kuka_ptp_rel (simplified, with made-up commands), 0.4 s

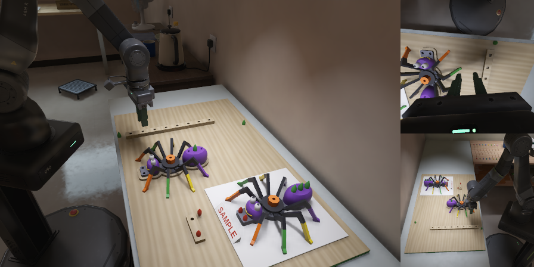R joints -35 33 113 0 34 -5, 388 153 924, 0 0 -100, -65 76 0, 27. Torso joints 503. Base. Camera 708 -548 1399, -14 81 -57, 98 19 2

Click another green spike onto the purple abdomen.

PTP_REL {A1 -14.04, A2 0.54, A3 10.89, A4 -0.65, A5 -11.46, A6 15.12}
